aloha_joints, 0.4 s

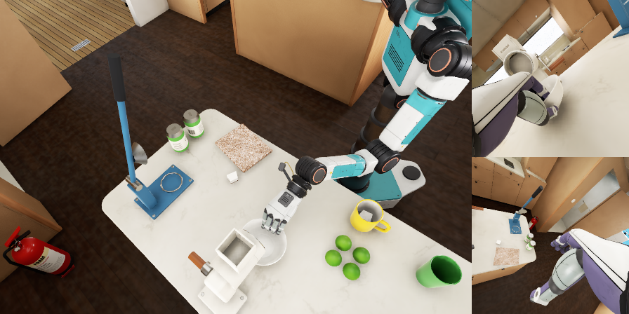R joints 143 5 -80 59 -84 107 -124, 449 51 620, 0 0 -100, 100 0 0, 93, tips 15 -10 122, 21 103 119, 4 105 123, -13 105 119, -28 101 98. L joints 22 15 17 94 -18 -58 25, 598 498 50, 35 31 -88, -66 -59 -47, 0, tips 16 -42 121, 20 -60 122, 4 -53 122, -13 -52 119, -28 -54 107. Torso joints 462. Camera 637 809 918, 4 -56 -83, -99 7 -10
[0.391, 0.258, 0.304, 1.637, -0.313, -1.005, 0.442, 0.00, 0.016, -0.042, 0.121, 0.020, -0.060, 0.122, 0.004, -0.053, 0.122, -0.013, -0.052, 0.119, -0.028, -0.054, 0.107, 2.490, 0.089, -1.391, 1.025, -1.465, 1.865, -2.168, 1.00, 0.015, -0.010, 0.122, 0.021, 0.103, 0.119, 0.004, 0.105, 0.123, -0.013, 0.105, 0.119, -0.028, 0.101, 0.098, 0.462]

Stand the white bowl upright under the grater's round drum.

[0.428, 0.242, 0.305, 1.537, -0.383, -0.949, 0.493, 0.01, 0.015, -0.045, 0.120, 0.020, -0.058, 0.122, 0.004, -0.052, 0.122, -0.012, -0.052, 0.119, -0.028, -0.054, 0.107, 2.491, 0.089, -1.390, 1.025, -1.465, 1.865, -2.169, 1.00, 0.015, -0.010, 0.122, 0.021, 0.103, 0.119, 0.004, 0.105, 0.123, -0.013, 0.105, 0.119, -0.028, 0.101, 0.098, 0.462]
